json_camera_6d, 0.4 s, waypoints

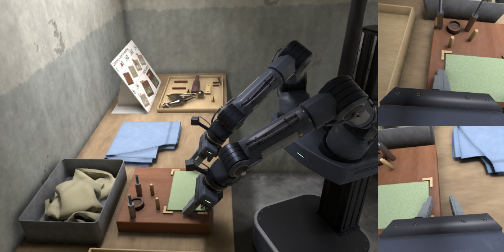R 12 132 1139, -55 70 45, 8 -49 87, 41. L -5 244 941, -55 71 44, 8 -49 87, 0. Base. Camera 731, -5 -87 -49
{"right": {"position": [0.012, 0.132, 1.139], "rotation": [-0.833, -0.512, -0.210, 0.084, -0.493, 0.866], "gripper": 0.041}, "left": {"position": [-0.005, 0.244, 0.941], "rotation": [-0.831, -0.514, -0.212, 0.078, -0.486, 0.870], "gripper": 0.000}, "base": [0.000, 0.000, 0.000]}

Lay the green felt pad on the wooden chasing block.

{"right": {"position": [0.013, 0.128, 1.143], "rotation": [-0.835, -0.509, -0.210, 0.081, -0.491, 0.868], "gripper": 0.042}, "left": {"position": [-0.004, 0.246, 0.937], "rotation": [-0.832, -0.512, -0.213, 0.079, -0.489, 0.869], "gripper": 0.000}, "base": [0.000, 0.000, 0.000]}
